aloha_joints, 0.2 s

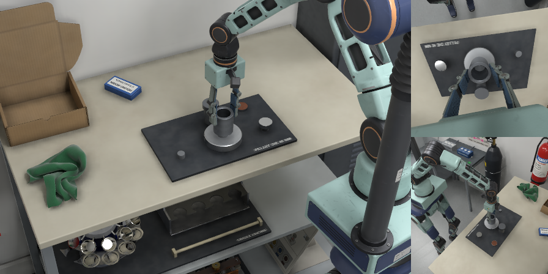R joints 8 42 24 97 -22 46 26, 544 89 111, 0 1 -100, 0 100 1, 57. Torso joints 439. Base. Camera -678 949 1353, 62 -41 -67, -55 -84 0
[0.142, 0.727, 0.423, 1.694, -0.379, 0.799, 0.453, 0.41, 0.439, 0.000, 0.000, 0.000]

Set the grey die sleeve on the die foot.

[0.140, 0.732, 0.420, 1.696, -0.381, 0.791, 0.454, 0.33, 0.439, 0.000, 0.000, 0.000]
